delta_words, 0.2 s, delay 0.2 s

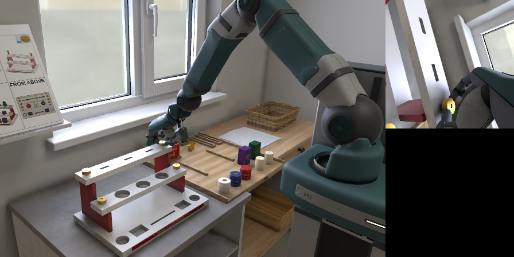R -89 470 1092, 12 92 36, -95 -1 33, 9, tips 17 30 106, 18 64 108, 6 44 65. Base. Camera 1439, 1 35 94, 100 -3 0

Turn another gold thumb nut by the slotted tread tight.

R right 2 down 1 near 2 tipnear 6 cw 8 tipleft 3 close 9t502519490i504479487m500501499 B500500500
